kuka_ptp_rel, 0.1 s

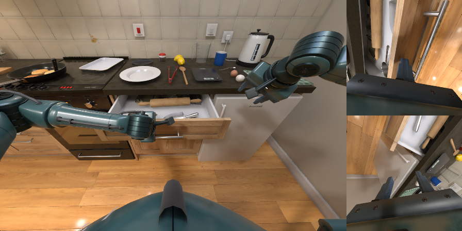R joints 107 67 -88 124 70 -84 -75, 482 -280 251, 63 -8 -78, 59 70 40, 60. L joints 89 34 -104 123 38 -82 9, 475 92 85, 68 0 -73, -73 0 -68, 0. Torso joints 296. Base. Head 0 41. Camera 113 0 472, 75 0 -66, 0 -100 0

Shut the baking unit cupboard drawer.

L: PTP_REL {A1 -0.05, A2 0.11, A3 -0.12, A4 -0.15, A5 -0.51, A6 0.37, A7 -0.18}
